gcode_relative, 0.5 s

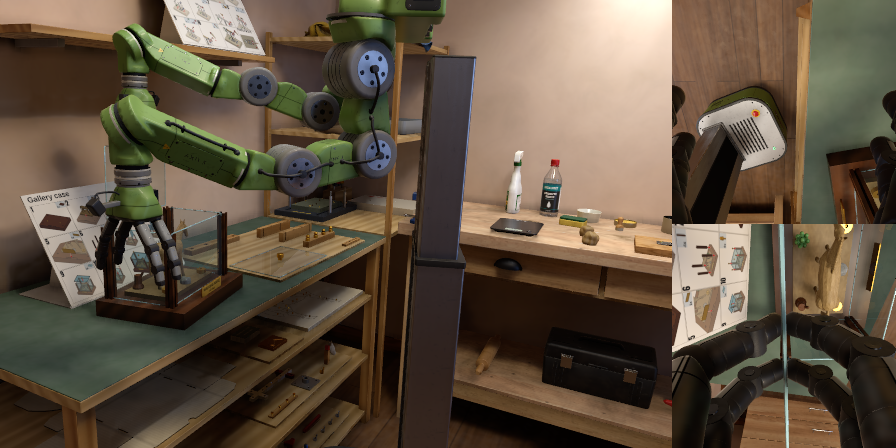R 636 34 1204, 0 2 -100, -99 15 1, 0, tips 18 -6 145, 18 7 146, -18 7 146, -18 -6 146. L 440 451 1045, 0 0 -100, 92 -39 0, 126, tips 18 74 147, 18 -74 147, -18 -74 147, -18 74 147. Base. Camera 0 1332 1356, 10 -97 -23, -99 -11 4

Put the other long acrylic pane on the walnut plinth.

T1 G91 G1 X-0.2 Y-0.2 Z-12.7
